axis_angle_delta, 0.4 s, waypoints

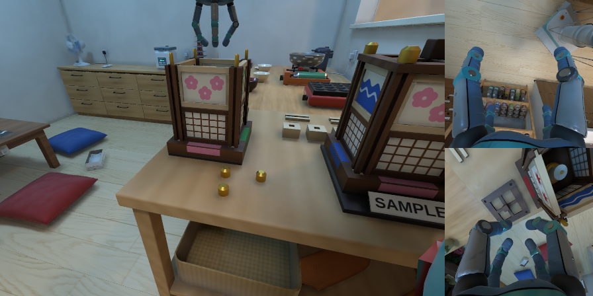R 580 -410 212, 0 0 -100, 64 77 0, 34, tips 0 -23 123, 23 0 123, 0 24 123, -23 0 123. L 339 407 332, 0 0 -100, 0 -100 0, 126, tips 0 73 123, 73 0 123, 0 -73 123, -73 0 123. Base. Head -41 30. Camera 146 -59 229, 66 -57 -50, -65 -76 0

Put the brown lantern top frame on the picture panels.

right position: 2.0 -4.6 -7.4; rotation: 0.01 -0.02 -1.00 13.7; gripper: 3.4; thumb: 0.0 0.0 0.0; index: 0.0 0.0 0.0; middle: 0.0 0.0 0.0; ring: 0.0 0.0 0.0
left position: 0.0 0.0 0.0
